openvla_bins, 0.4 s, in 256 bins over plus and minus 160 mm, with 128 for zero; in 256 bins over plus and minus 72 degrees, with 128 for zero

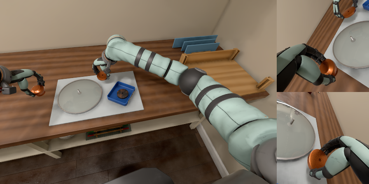R -173 -83 626, -5 61 79, -88 -41 26, 49, tips 12 9 104, 18 70 105, 3 71 105. L -389 -13 497, -5 61 79, -15 78 -61, 38, tips 13 -13 105, 18 -63 105, 4 -63 105. Base. Camera 523, 5 -61 -79

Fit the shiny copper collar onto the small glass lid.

74 159 92 128 128 128 107 129 133 127 128 125 127 128 126 128 127 128 128 128 128 128 73 128 128 128 128 128 128 128 128 128 128 128 128
